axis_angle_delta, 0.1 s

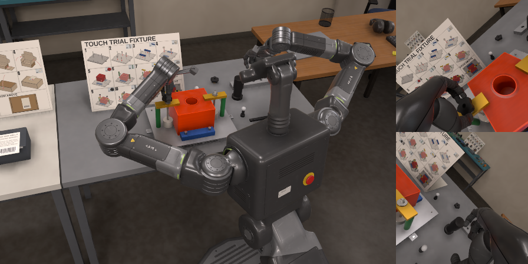R 459 -249 211, 0 0 -100, 100 0 0, 40, tips 15 9 116, 15 84 116, 6 44 74, -10 40 66, -22 39 59. L 538 113 166, 0 0 -100, -94 34 0, 31, tips 19 -24 124, 23 -72 126, 5 -69 125, -10 -40 58, -21 -40 53. Base. Camera -542 699 1084, 61 -42 -67, -54 -84 4

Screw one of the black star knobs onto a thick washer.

right position: 0.0 0.0 0.0; rotation: 0.89 -0.45 0.02 0.1; gripper: 4.0; thumb: 0.0 0.0 0.0; index: 0.0 -0.1 0.0; middle: 0.0 0.0 0.0; ring: 0.0 0.0 0.0; little: 0.0 0.0 -0.1
left position: -0.1 -0.2 0.0; rotation: 0.00 0.00 -1.00 24.4; gripper: 1.6; thumb: -0.1 -3.2 -1.2; index: -0.1 2.1 -0.6; middle: 0.0 1.6 -0.7; ring: 0.0 -0.1 -0.1; little: 0.0 -0.1 -0.1
base: 0.0 0.0 0.0
